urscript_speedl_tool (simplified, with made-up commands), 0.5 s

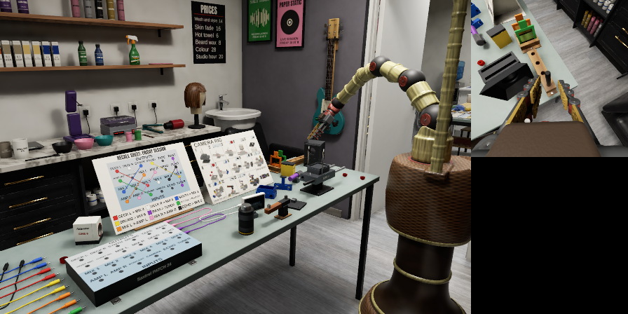R 480 478 2151, -61 76 -22, -33 0 94, 37. Base. Camera 629, 0 27 96, 100 1 0

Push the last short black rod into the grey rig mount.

speedl(in_tool([0.005, -0.002, 0.003, 0.00, 0.00, 0.00]), a=5)
rq_move(183)
set_base([0.000, 0.000, 0.000])
